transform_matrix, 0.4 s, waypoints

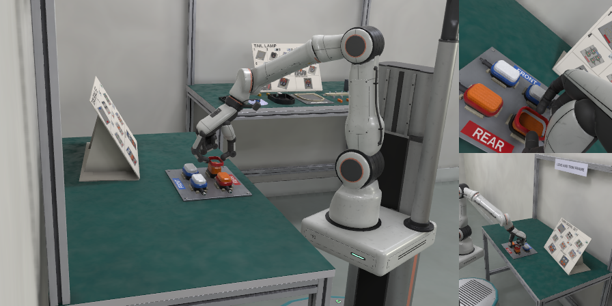R 241 -441 852, -7 3 -100, 89 -44 -8, 22, tips 24 37 155, 24 96 156, 9 64 89, -15 60 80, -31 59 72. Base. Camera 1451 838 1459, -67 -67 -31, -72 70 4
matrix: 0.444 0.893 -0.071 0.241 0.896 -0.443 0.033 -0.441 -0.002 -0.079 -0.997 0.852; gripper: 0.022; thumb: 0.024 0.037 0.155; index: 0.024 0.096 0.156; middle: 0.009 0.064 0.089; ring: -0.015 0.060 0.080; little: -0.031 0.059 0.072
base: 0.000 0.000 0.000

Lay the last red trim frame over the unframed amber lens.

matrix: 0.446 0.892 -0.075 0.240 0.895 -0.444 0.034 -0.440 -0.003 -0.082 -0.997 0.851; gripper: 0.006; thumb: 0.025 0.043 0.153; index: 0.025 0.090 0.154; middle: 0.009 0.064 0.090; ring: -0.014 0.059 0.081; little: -0.030 0.059 0.072
